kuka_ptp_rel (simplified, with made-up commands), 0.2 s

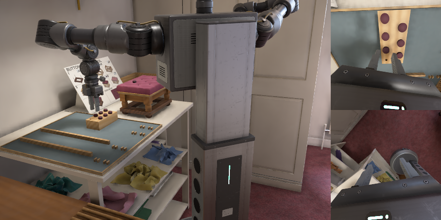R joints 125 57 -124 121 -78 14 39, 429 -398 252, 0 0 -100, -93 -36 0, 75. L joints 100 59 -123 112 -66 -4 82, 437 416 99, 0 0 -100, -86 -51 0, 32. Torso joints 774. Base. Camera -1023 529 575, 89 -30 -33, -33 -94 -3

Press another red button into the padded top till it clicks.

R: PTP_REL {A1 -0.05, A2 -0.05, A3 0.01, A4 0.04, A5 0.04, A6 -0.04, A7 0.09}
L: PTP_REL {A1 -0.06, A2 0.03, A3 -0.04, A4 -0.07, A5 0.09, A6 -0.02, A7 -0.10}
